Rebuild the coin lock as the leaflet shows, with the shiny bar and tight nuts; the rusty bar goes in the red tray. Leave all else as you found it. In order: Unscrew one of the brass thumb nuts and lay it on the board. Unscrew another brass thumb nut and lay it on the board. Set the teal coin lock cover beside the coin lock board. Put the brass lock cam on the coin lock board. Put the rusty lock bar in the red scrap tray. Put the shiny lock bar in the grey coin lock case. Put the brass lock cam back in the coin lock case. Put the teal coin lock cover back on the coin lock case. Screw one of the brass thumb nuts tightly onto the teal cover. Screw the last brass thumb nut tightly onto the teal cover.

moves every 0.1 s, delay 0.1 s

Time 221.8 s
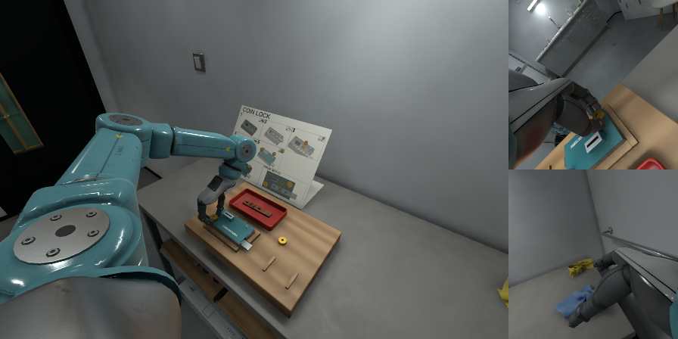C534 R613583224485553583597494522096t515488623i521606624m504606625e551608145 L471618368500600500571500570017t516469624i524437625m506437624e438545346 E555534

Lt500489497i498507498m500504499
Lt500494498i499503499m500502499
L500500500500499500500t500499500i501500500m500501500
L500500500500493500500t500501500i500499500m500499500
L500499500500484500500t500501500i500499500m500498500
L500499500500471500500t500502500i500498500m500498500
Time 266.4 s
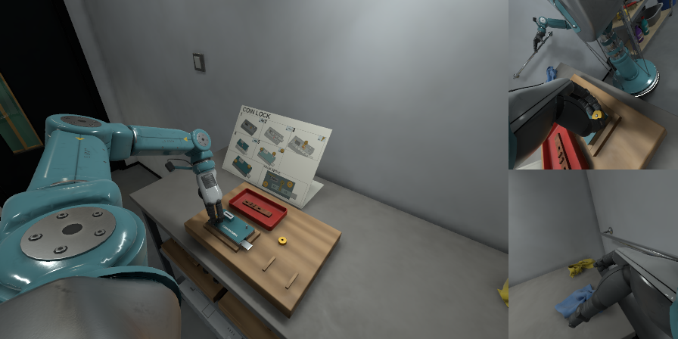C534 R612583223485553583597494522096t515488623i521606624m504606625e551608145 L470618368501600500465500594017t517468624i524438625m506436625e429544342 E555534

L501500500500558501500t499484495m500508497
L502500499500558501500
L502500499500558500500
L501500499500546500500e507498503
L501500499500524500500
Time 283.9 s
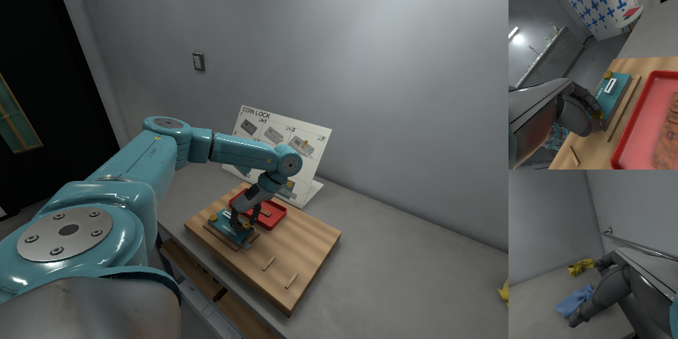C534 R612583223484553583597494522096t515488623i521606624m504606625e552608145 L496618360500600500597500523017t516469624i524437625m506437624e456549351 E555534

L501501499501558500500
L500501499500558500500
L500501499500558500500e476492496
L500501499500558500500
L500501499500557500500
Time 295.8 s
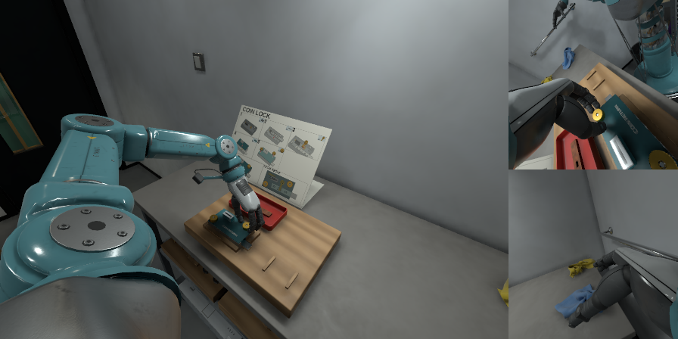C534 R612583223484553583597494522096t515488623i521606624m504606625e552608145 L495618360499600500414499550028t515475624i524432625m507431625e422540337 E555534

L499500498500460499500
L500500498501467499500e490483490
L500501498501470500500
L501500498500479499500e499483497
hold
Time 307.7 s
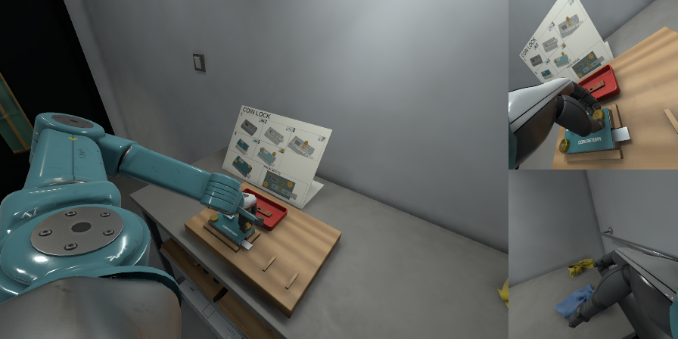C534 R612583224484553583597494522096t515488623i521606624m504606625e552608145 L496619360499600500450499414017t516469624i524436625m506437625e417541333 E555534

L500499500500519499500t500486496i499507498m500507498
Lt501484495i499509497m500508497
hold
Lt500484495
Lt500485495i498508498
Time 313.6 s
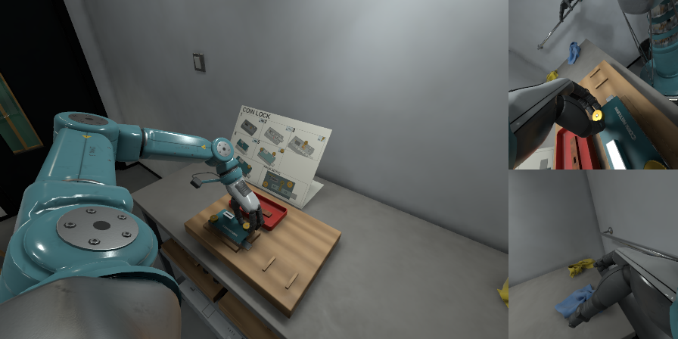C534 R613583224485553583597494522096t515488623i521606624m504606625e551608145 L496618360500600500424501565021t515471624i524435625m507435626e428544341 E555534

L500501501501546500500t501493498i499504499
L501500500501552501500t500492498i499505499m500505498
L501500500500553501500t500490497i499506498m500506498
L501500500500553501500t500488496i499507497m500506497
L501500500500552501500t500486495i499507497m500507497
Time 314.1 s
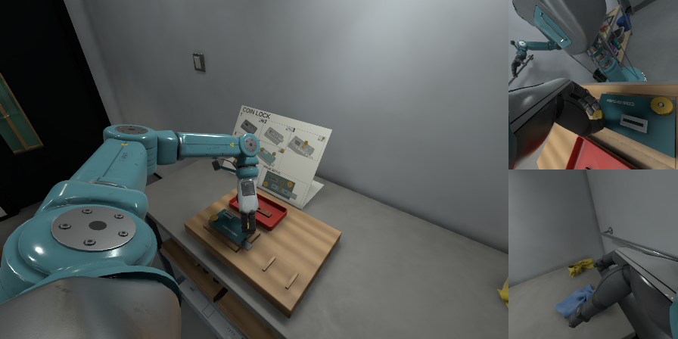C534 R612583224485553583597494522096t515488623i521606624m504606625e551608145 L496619360501600500500500600018t516469624i523437625m506437625e446553348 E555534

L500500500501552500500t501484495i499508498m500508497e527503506
L500500500501553500500i499508498
L500500499501553500500t500483495i499510498m500509497
L501500499500553501500e510497502
L501500499500552501500e507489503
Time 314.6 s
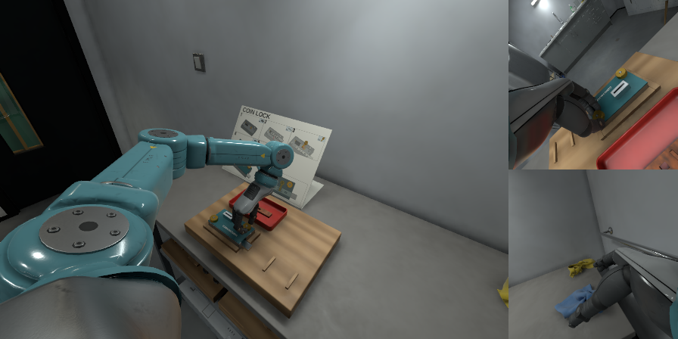C534 R613583224485553583597494522096t515488623i521606624m504606625e551608145 L496619360501600500582499557017t516469624i524437625m506437625e455554350 E555534

L501500499500552500500t500484495i499507497m500508497
L500500499500552500500t500487496i499506498m500506498
L500500499500553500500t500490497i499505498e488493499
L500500499500553500500m500505498
L499500499500552500500
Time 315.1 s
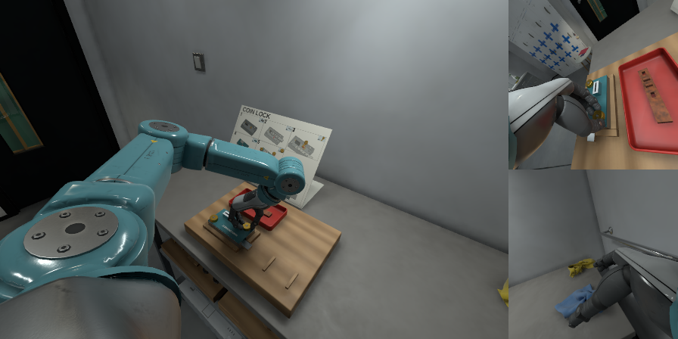C534 R612583223484553583597494522096t515488623i521606624m504606625e551608145 L496618360500600500594500465017t515469624i524437625m506437625e451549350 E555534

L499500499500552500500
L499500499500552500500t500489497m500506498
L499500499499552500500t500488496i499506498m500506497
L499500500499552500500i499507498m500507497
L499500500500553500500
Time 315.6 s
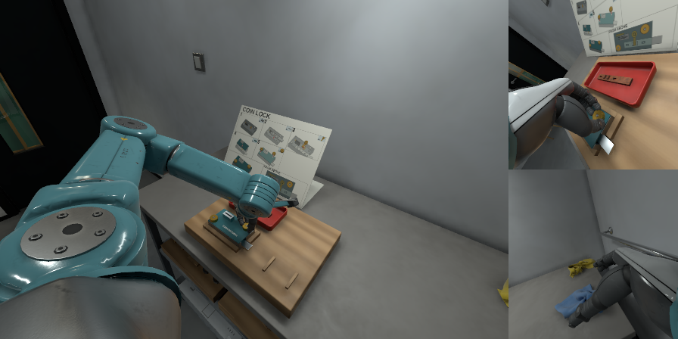C534 R612583223484553583597494522096t515488623i521606624m504606625e551608145 L496618359500600500526500403017t516469624i524437625m506437625e432546343 E555534

L499500500500553499500t500485495i499508498m500508497
L499500500500553499500t500483495i498509498m500509497
L499500500500549499500i498509497
L499499501500531499500
L500499501500512499500t498486496m500508497
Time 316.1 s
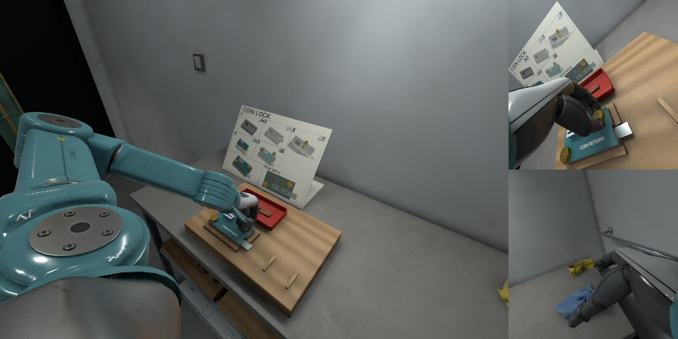C534 R612583223484553583597493522096t515488623i521606624m504606625e552608145 L496618359499600501440500420017t518468624i523436625m506437625e415539331 E555534

L500500501t496488496i499509498
Lt495488496i499507498m500507497
Lt495489496m500506497
Lt495490497i499505498
Lt496493498i500504499m500504499
Lt499497500i500501500m500501500
L499500500500497500500t501500500i500499500m500499500
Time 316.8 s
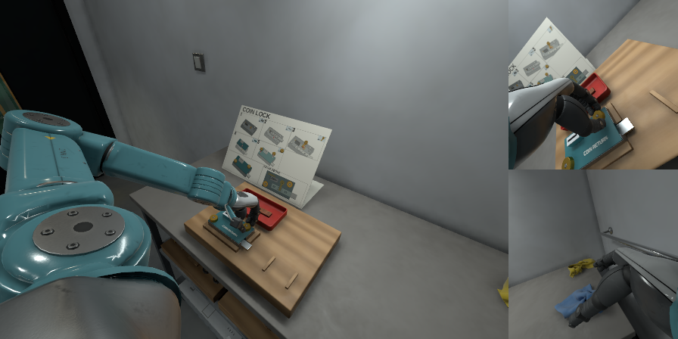C534 R612583224484553583597494522096t515488623i521606624m504606625e551608145 L496618360500600500437500423018t517470624i524437625m506437625e414539331 E555534

L499499500500489500500t500501500m500499500
L500500500500479500500t500501500i500499500m500498500
L501501500499463500500t500502500i500498500m500498500
L501501499500454500500t500503500i500497500m500497500
L501500500501467500500
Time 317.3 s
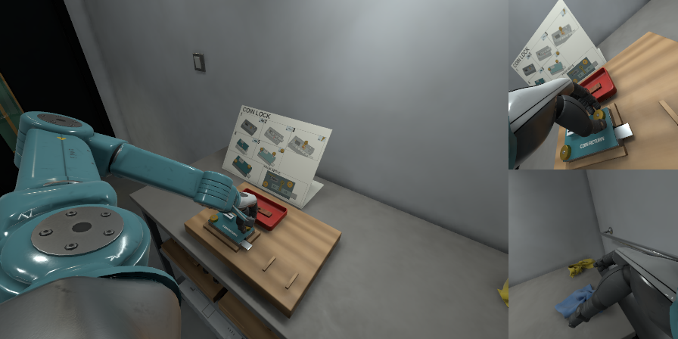C534 R612583224485553583597493522096t515488623i521606624m504606625e552608145 L496618360500600499472500404023t518472624i524434625m506434626e422543338 E555534

Lt499502500m500498500
L499500500500497501500t498501500i500499500
Lt498501500
L501500500
Lt499501500
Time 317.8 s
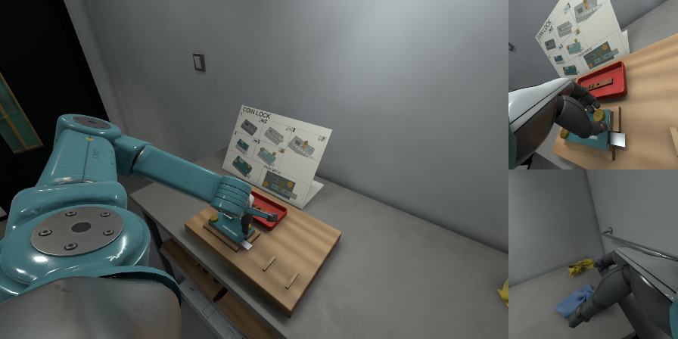C534 R612583223485553583597493522096t515488623i521606624m504606625e551608145 L496618360500600500493500400028t516474624i524431625m506431626e425544340 E555534

hold
Lt499497500i500503500m500504500
L500501500500501500500t500495500i500505500m500506500
Li500505500m500506500
L500501500500501500500t500496500i500505500
L500500500500503500500t500494498i499503499m500504498
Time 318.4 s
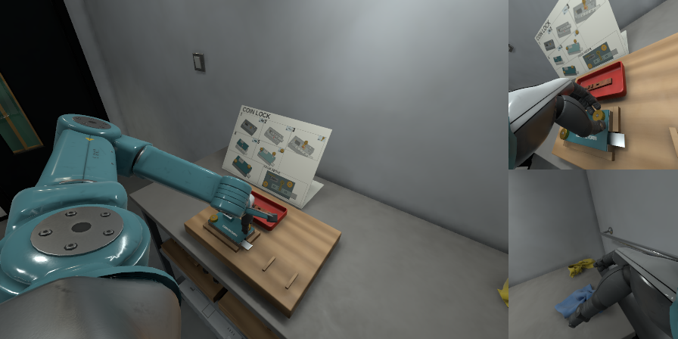C534 R612583224484553583597494522096t515488623i521606624m504606625e551608145 L496619360500600500492500400021t515471624i524435626m506436626e425544340 E555534

L500500499500511500500t502481493i498509497m499510495
L500500499500521500500t503469487i497514494m499515492
L499500500499537500500t504468486i498516494m499516492e472491480
L499500500499546500500t503468486i498517493m500516492
L500499500500533499500i498517494m500515493
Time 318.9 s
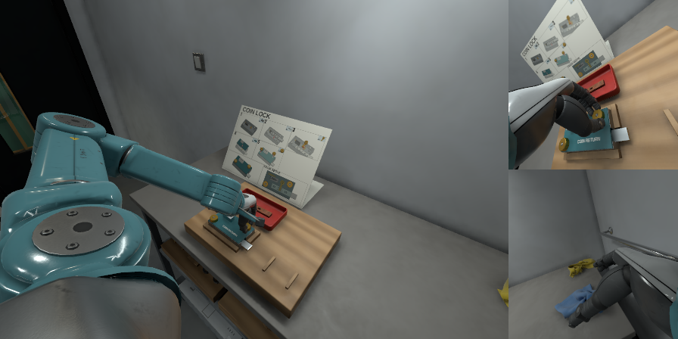C534 R612583223484553583597494522096t515488623i521606624m504606625e551608145 L496619360499600500453499412015t519468623i524437625m505439624e416540332 E555534

Lt497472488i497516494m500513494
Lt495472488i497517494
Lt494472488
Lt493474489i498516495m500511495
Lt496487496i499508498m500506498
Lt501500500i499500500m501500500
Lt501501500i500499500m500499500
Lt500501500i500498500m500498500
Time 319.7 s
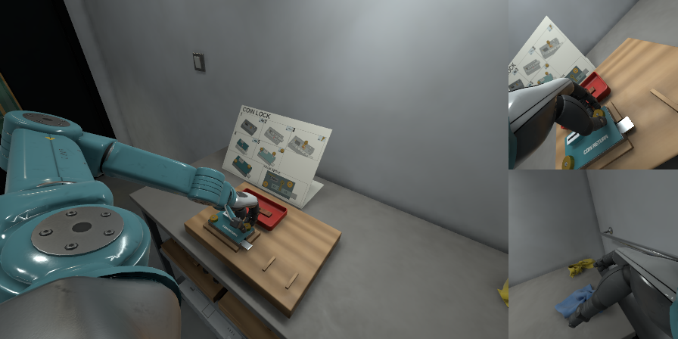C534 R612583223485553583597493522096t515488623i521606624m504606625e552608145 L495619360500600500437500422017t522469624i523435625m505439625e414539331 E555534

L501494499t500501500i500498500m500498500
L500484499t500502500i500497500m500497500
L497476503503501500500t497509500i500492500m501490500
L493472510507500499500t495515500i500487500m501485500
L489472516511500498500t495518500i500483500m501482500e485497483
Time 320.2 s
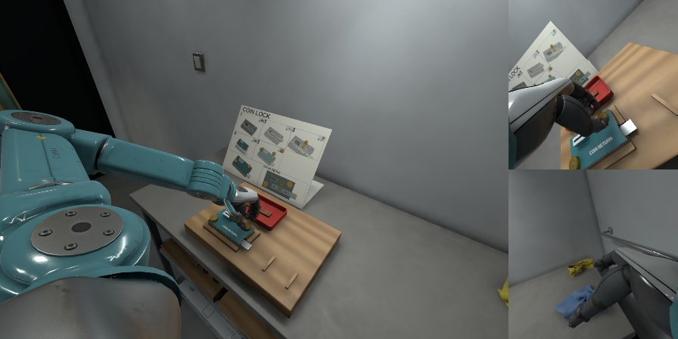C534 R612583224484553583597494522096t515488623i521606624m504606625e551608145 L495611361500600503436502423030t520475624i523428625m505431625e411537328 E555534

L486473520515500498500t496519500i500482500m501482500
L485474522517500498500t498514500i500488500
L485475523517500498500i500495500m500493500
L484475524517500498500t499503500
L484474523517500498500m500499500
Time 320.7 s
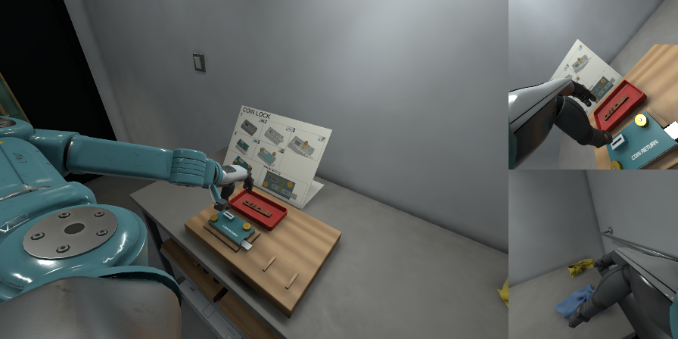C534 R613583224484553583597494522096t515488623i521606624m504606625e551608145 L488597373504595530437526427072t516496624i524409626m506410625e403536318 E555534

L485475522516500498500e488506482
L486478521515500498500e489519482
L488482518513500498500e491529483
L491487512510500498500e494527486
L495492507506500499500e496518491
